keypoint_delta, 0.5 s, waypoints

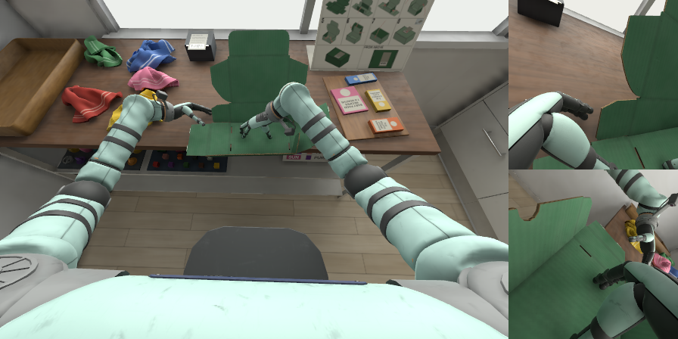R 5 522 369, -3 100 1, -100 -3 7, 81, tips 12 -11 103, 18 88 104, 3 89 104. L -181 493 434, 89 40 -22, -5 -38 -92, 81, tips 13 10 103, 18 -89 104, 4 -90 105. Base. Head 2 55. Camera 1294, 0 91 41, 100 0 0

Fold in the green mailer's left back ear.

R498512501507496497507502497t501501501i500500500m501501503 L533487452510500516497500516t500500500i500500500m500500500 B500500500
